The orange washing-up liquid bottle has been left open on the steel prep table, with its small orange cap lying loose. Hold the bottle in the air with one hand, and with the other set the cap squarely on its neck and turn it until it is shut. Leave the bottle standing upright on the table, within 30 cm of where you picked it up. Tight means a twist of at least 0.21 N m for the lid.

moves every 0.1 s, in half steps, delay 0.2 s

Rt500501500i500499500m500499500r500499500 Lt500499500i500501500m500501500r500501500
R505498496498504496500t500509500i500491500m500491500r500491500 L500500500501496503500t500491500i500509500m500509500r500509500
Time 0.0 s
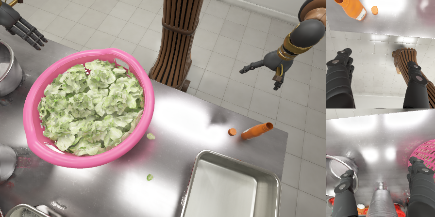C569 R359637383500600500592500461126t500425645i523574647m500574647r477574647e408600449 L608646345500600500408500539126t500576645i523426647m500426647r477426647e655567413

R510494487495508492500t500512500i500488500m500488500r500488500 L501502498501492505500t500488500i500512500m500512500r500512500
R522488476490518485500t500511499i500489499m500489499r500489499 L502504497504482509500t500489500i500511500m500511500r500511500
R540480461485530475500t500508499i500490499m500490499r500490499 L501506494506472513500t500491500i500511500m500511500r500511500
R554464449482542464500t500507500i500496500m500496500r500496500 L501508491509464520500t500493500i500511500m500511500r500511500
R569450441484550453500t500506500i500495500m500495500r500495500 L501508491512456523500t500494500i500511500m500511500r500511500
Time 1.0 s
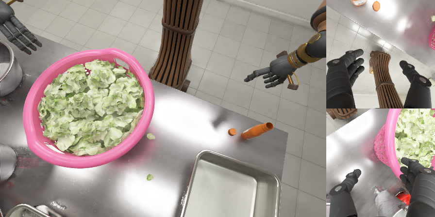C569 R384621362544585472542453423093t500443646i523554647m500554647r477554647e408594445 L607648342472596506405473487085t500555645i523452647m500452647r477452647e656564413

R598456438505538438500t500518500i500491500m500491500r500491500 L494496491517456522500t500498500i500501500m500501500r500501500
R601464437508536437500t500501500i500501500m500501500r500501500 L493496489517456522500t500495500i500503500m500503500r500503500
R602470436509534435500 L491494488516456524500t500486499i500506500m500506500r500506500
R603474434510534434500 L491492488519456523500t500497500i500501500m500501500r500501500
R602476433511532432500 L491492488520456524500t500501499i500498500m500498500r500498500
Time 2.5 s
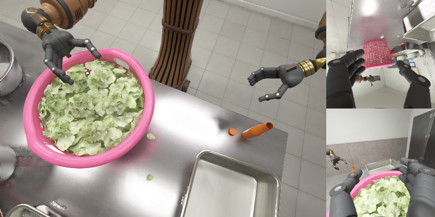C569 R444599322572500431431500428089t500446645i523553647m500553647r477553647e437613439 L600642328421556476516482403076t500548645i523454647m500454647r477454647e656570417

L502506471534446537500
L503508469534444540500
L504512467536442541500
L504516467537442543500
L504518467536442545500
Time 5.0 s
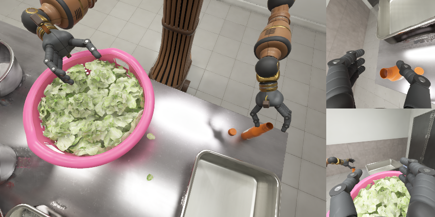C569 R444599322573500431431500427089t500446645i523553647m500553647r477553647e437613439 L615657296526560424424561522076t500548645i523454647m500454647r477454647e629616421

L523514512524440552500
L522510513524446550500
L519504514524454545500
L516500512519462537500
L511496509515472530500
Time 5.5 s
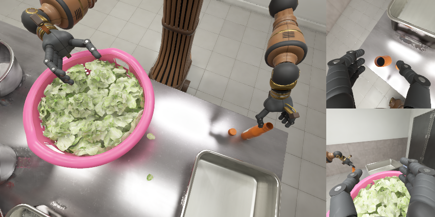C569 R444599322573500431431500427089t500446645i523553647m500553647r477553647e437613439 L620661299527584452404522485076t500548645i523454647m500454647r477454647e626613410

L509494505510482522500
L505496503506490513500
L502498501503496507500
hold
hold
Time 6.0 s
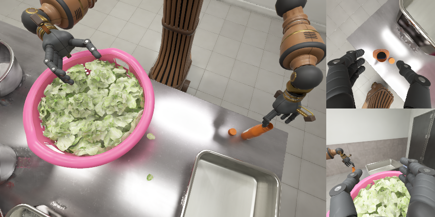C569 R444599322573500431431500427089t500446645i523553647m500553647r477553647e437613439 L623661301513594469407500463076t500548645i523454647m500454647r477454647e628607404

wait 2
L500508500t500491500i500508500m500508500r500508500
L498518499t500488500i500512500m500512500r500512500
L499530495t500488500i500512500m500512500r500512500
L500540493t500488500i500512500m500512500r500512500
L500538493t500488500i500512500m500512500r500512500
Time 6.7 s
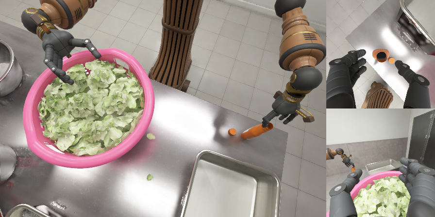C569 R444599322573500431431500427089t500446645i523553647m500553647r477553647e437613439 L623663301512594469407500463064t500542645i523460647m500460647r477460647e627608404

L502530492498498499500t500488500i500512500m500512500r500512500
L501520494t500488500i500511500m500511500r500511500
L502512497t500496499i500502499m500502499r500502499
Lt500488496i500505498m500506498r500505498
Lt500480492i500509497m500512496r500509497
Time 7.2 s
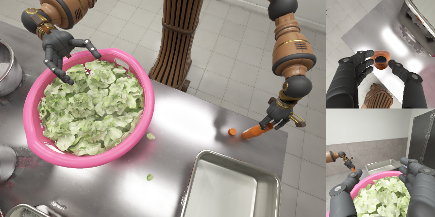C569 R444599322573500431431500427089t500446645i523553647m500553647r477553647e437613439 L623672299513594469407500462031t500526645i523477647m500477647r477477647e621611402

Lt500476489i500512496m500515495r500512496
Lt500479491m500517495
Lt500480492i500507498m500523493r500506498
hold
Lt500482493r500505499
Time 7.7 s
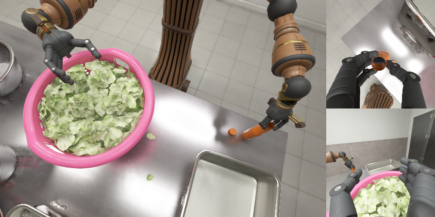C569 R444599322573500431431500427089t500446645i523553647m500553647r477553647e437613439 L623672299513594469407500462027t500519643i523486644m500474647r477487643e621611402

Lr500502500
Lt500483493i500505498r500500501
Lt500484494i500504499m500521494
Lt500485494i500503499r500499501
Lt500486495
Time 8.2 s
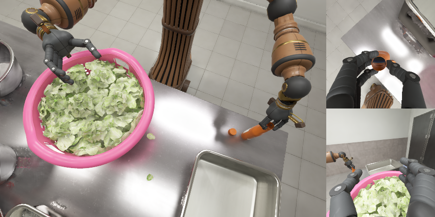C569 R444599322573500431431500427089t500446645i523553647m500553647r477553647e437613439 L623672299513594469407500462027t500519643i523487644m500474647r477490643e621611402

Lm500520494r500498501
Lt500487495i500503499
L500500500i500502499m500519495r500497501
L500492500t500488496
L498480499
L489458495r500500501
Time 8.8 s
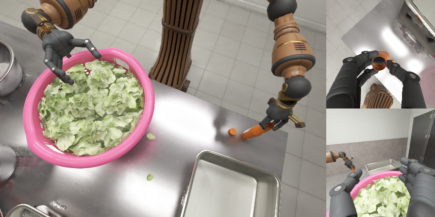C569 R444599322573500431431500427089t500446645i523553647m500553647r477553647e437613439 L623672299513594469407500462028t500520644i523486644m500474647r477489643e621611402

L476436493
L460418490500502500500i500502500r500502500
L443408486
L426402479500506500500t500488496m500518495
L417400475500512500500t500489497i500501500m500516496r500499500
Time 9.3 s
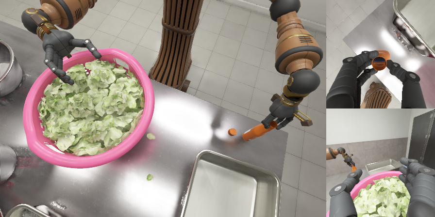C569 R444599322573500431431500427089t500446645i523553647m500553647r477553647e437613439 L617658297512594469407500463028t500520644i523486645m500475647r477488645e622609400

L411402474500518500500t500490497
L408404474499522502500t500491497m500515496
L407406476499524502500i500500499m500513497r500498501
L405408480498528499500t500492498m500512497
L401410482498530499500t500493498i500499500m500514496
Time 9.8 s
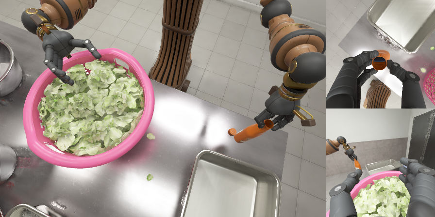C569 R444599322572500431431500428089t500446645i523553647m500553647r477553647e437613439 L593632289507594467403499477028t500521645i523486645m500475647r477488645e608607389

L400412484500530500500m500516495r500499500
L399414485500528500500i500501501
L398414487500528500500i500501500m500514496
L396416491500530500500t500493498m500513497
L395416495499530502500m500512497
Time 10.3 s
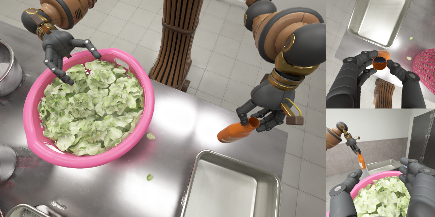C569 R444599322572500431431500428089t500446645i523553647m500553647r477553647e437613439 L566609284498594466400500504028t500521645i523486645m500475647r477486645e587600377

L394418497499530502500
L392420497498530499500t500494498i500499500m500511497
L387428504498528499500r500499500
L384434514500528500500m500512497
L382442522500530500500m500513496
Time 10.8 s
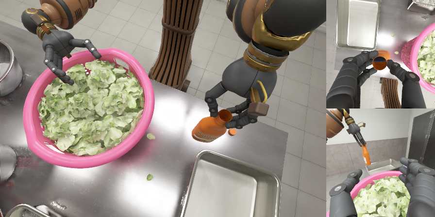C569 R444599322572500431431500428089t500446645i523553647m500553647r477553647e437613439 L536588282489594468405500532029t500522645i523486645m500475648r477486645e564585369

L380448528499530502500m500514496
L380458535499528502500t500493498i500501500
L380464540500528500500t500492498r500501500
L379472546500528500500
L380476551500528500500
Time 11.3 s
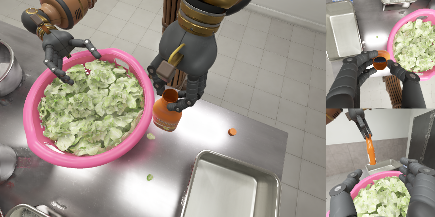C569 R444599322573500431431500427089t500446645i523553647m500553647r477553647e437613439 L504575289481594472418500557028t500522645i523485645m500476648r477485645e543571369

L383484553500524500500m500511497
L391486553500518500500
L404492550499512502500t500493498i500499500m500510497r500499500
L419494545499508502500t500494498
R502498501500502500500 L436496536
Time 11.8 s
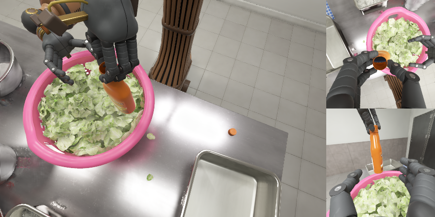C569 R444599322573500431431500427089t500446645i523553647m500553647r477553647e437613439 L472571302476594477432500573028t500522646i523486645m500476648r477486645e526561376

L453496528
L470498519m500512496
L483498513
L493496508t500493498i500501500
hold
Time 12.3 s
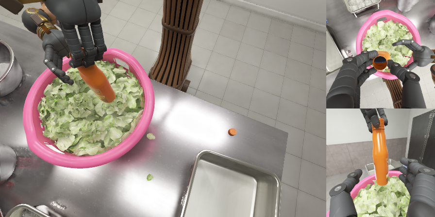C569 R444599322572500431431500428089t500446645i523553647m500553647r477553647e437613439 L457571310475594478434500575029t500523646i523485645m500476647r477485645e518558382

Lt500492498
hold
hold
hold
R501498503 L501496503
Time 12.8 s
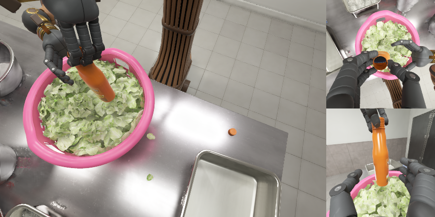C569 R444599322572500431431500428089t500446645i523553647m500553647r477553647e437613439 L457571310475594478434500575028t500523646i523485646m500477647r477485645e518558382

R501498505 L502496504t500493498m500510497
hold
hold
R502496501 L501496503t500494498m500511497
hold
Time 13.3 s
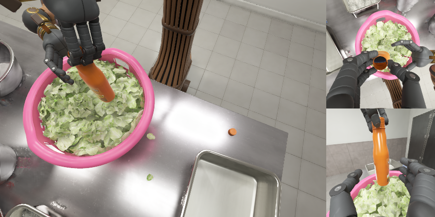C569 R444599322572500430430500428089t500446645i523553647m500553647r477553647e437614440 L457571311475594477434500575029t500523646i523485646m500476647r477485645e518558383

R505498496500498500500t500505500i500495500m500495500r500495500
R511498490 Lt500493498
R522500479500498500500i500495500m500495500r500495500
R536502463500496500500i500495500m500495500r500495500
R542500458500494500500i500495500m500495500r500495500
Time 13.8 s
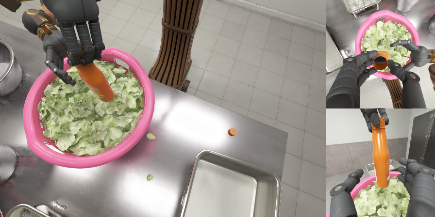C569 R446599320573500431431500427082t500449645i523549646m500549646r477549646e438613438 L457571311475594478434500575029t500523646i523485646m500477647r477485645e518558383

R539500463t500502500i500495500m500495500r500495500
R528500473500498500500t500503500i500495500m500495500r500495500
R518498483t500504500i500495500m500495500r500495500
R509496494t500504500i500495500m500495500r500495500
Rt500504500i500495500m500495500r500495500
